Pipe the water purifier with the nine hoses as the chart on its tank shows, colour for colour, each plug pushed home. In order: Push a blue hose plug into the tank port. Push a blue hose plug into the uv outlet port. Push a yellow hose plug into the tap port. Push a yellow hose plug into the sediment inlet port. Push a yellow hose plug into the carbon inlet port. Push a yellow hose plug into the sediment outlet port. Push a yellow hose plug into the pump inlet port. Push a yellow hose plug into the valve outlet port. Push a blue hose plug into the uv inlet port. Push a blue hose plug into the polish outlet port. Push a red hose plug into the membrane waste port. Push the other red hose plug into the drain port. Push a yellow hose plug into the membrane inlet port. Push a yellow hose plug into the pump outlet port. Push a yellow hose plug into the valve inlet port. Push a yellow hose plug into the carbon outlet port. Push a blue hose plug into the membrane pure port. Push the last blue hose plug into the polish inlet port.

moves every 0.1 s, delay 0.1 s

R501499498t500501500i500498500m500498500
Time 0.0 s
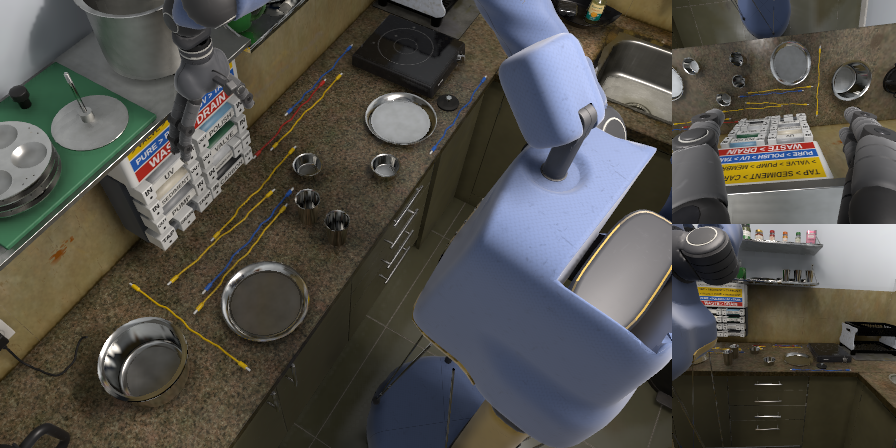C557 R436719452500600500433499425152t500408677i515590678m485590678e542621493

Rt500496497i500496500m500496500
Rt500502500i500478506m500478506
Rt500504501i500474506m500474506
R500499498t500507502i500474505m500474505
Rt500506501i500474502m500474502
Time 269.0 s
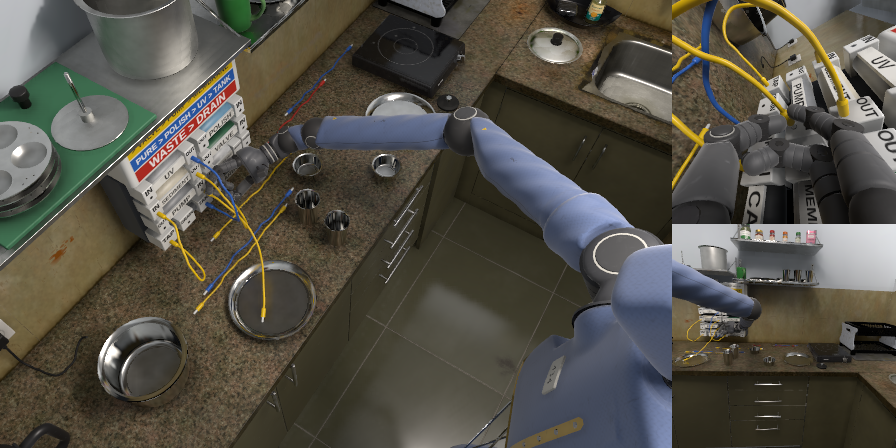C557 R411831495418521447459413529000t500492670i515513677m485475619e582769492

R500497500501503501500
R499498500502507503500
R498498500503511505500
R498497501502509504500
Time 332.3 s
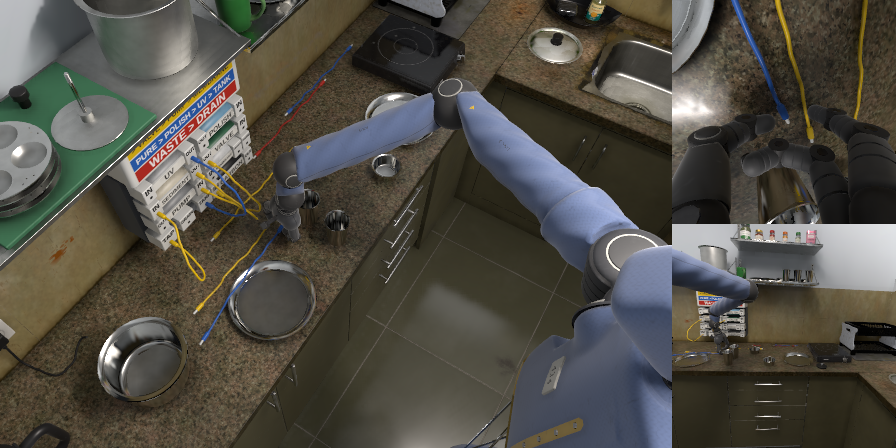C557 R457869490484594531444465575007t500477669i515540678m485475619e567746493

R503497495
R502498497502500499500
hold
hold
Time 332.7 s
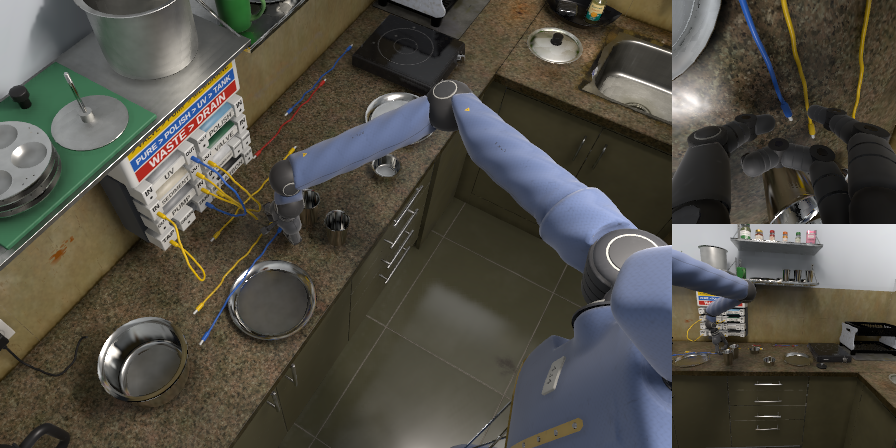C557 R458868489485592535444463574007t500477669i515540678m485475619e565746492

hold
Rt500513499i500488500
hold
hold
hold
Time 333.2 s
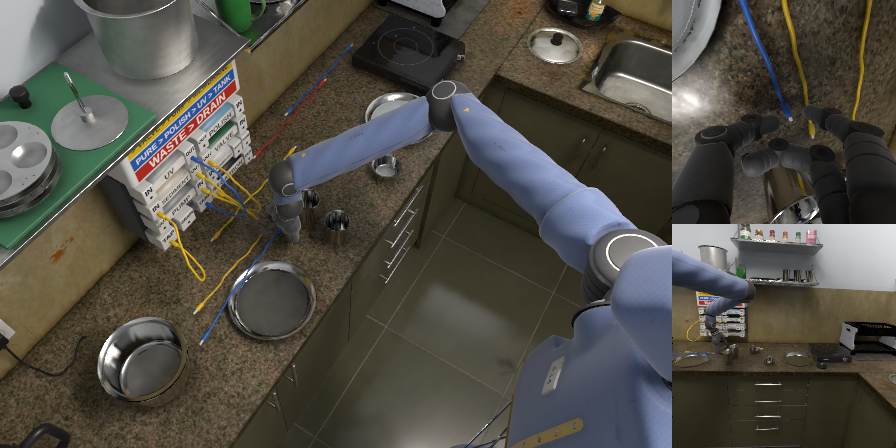C557 R457868489485593535444463574000t500488669i515530678m485475619e565746492

Ri500499500
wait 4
R500503500t500500501
R499508502501500500500
R499512503501499500500
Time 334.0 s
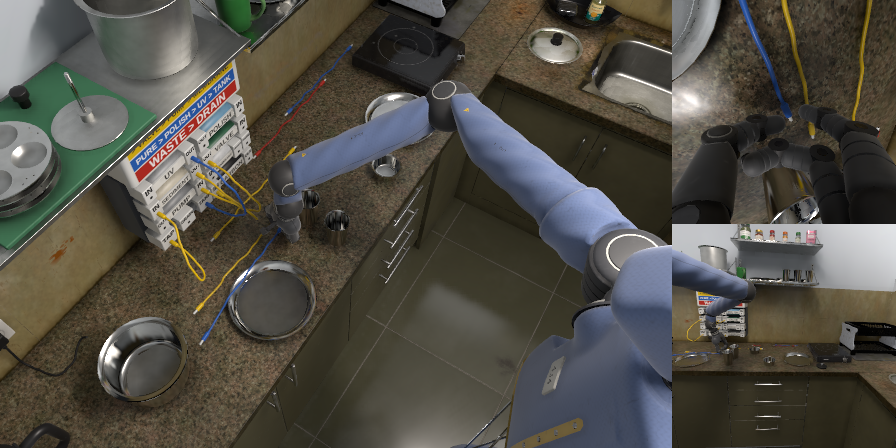C557 R457870489486592535444463574000t500490669i515528678m485475619e564747491

R500513502
R501510501
R501506499
R501501499t500500499
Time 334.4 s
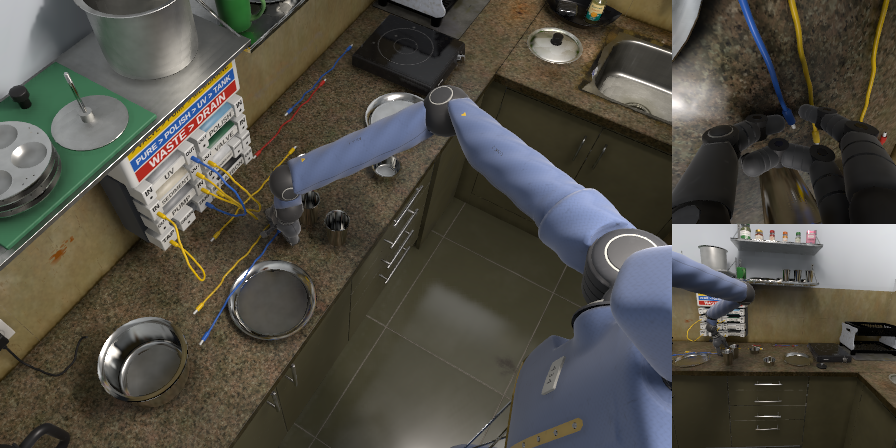C557 R457875491485592536443463573000t500491669i515528678m485475619e564750491

Rt500501496
Rt500498497
Rt500500496
Rt500500501i500488500
